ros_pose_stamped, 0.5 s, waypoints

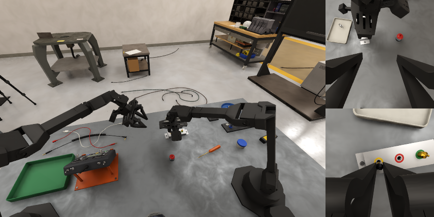R 414 -155 45, 18 -3 -98, -6 -100 2, 9. L 378 -3 194, -11 -60 -79, -98 18 -1, 50. Camera -77 -14 676, 74 -13 -66, -17 -99 0
right_pose: {position: {x: 0.4144, y: -0.1553, z: 0.0447}, orientation: {x: 0.995, y: -0.028, z: 0.091, w: 0.012}}
right_gripper: {position: 0.0088}
left_pose: {position: {x: 0.3778, y: -0.0027, z: 0.1936}, orientation: {x: 0.605, y: -0.729, z: 0.208, w: 0.245}}
left_gripper: {position: 0.0502}

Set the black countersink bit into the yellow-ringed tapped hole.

right_pose: {position: {x: 0.4153, y: -0.1542, z: 0.0418}, orientation: {x: 0.996, y: -0.029, z: 0.088, w: 0.012}}
right_gripper: {position: 0.0000}
left_pose: {position: {x: 0.3778, y: -0.0028, z: 0.1939}, orientation: {x: 0.605, y: -0.729, z: 0.207, w: 0.245}}
